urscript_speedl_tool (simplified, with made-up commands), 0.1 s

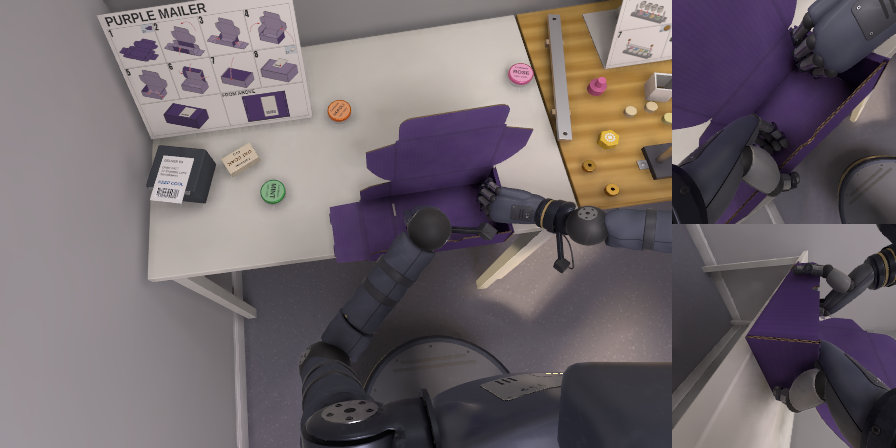R 273 929 395, -11 67 73, -99 -7 -9, 7, tips 13 33 124, 21 55 124, 4 54 125, -13 56 121, -28 59 109. L 125 929 290, 1 96 -28, -9 -28 -96, 40, tips 15 -17 125, 20 -70 124, 4 -74 124, -12 -76 122, -28 -79 109. Base. Camera 1772, -8 94 34, 100 8 0

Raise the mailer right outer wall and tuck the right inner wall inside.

right: speedl(in_tool([0.000, 0.000, 0.000, 0.00, 0.00, 0.00]), a=5)
right: rq_move(254)
right: set_thumb([0.000, 0.000, 0.000])
right: set_index([0.000, 0.000, 0.000])
right: set_middle([0.000, 0.000, 0.000])
right: set_ring([0.000, 0.000, 0.000])
right: set_little([0.000, 0.000, 0.000])
left: speedl(in_tool([-0.002, -0.001, 0.005, 0.00, 0.00, 0.00]), a=5)
left: rq_move(119)
left: set_thumb([0.000, 0.000, 0.000])
left: set_index([0.000, -0.011, 0.004])
left: set_middle([0.000, 0.000, 0.000])
left: set_ring([0.000, -0.011, -0.001])
left: set_little([0.000, 0.000, 0.000])
set_base([0.000, 0.000, 0.00])
